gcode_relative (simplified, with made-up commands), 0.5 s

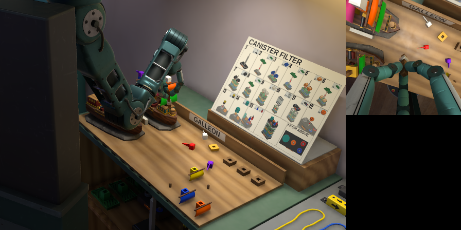R 539 -46 1011, 20 -3 -98, -61 -78 -10, 7, tips 0 -11 152, 10 6 152, -11 7 152. Base. Camera -795 -590 1705, 82 32 -48, 39 -92 6

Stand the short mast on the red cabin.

G91 G1 X17.4 Y123.1 Z41.9 A-0.8 B1.9 C20.4 S0.0
M100 (index) 0.8 1.3 0.5
